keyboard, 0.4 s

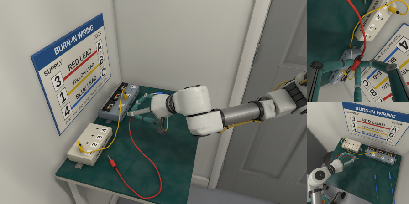R -78 536 641, -66 57 49, -58 -80 16, 8, tips 0 -17 199, 6 4 198, -7 4 198. Base. Camera 669, 0 60 80, 100 0 0

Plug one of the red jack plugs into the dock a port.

> a13 r8 w36 k24 e14 j23
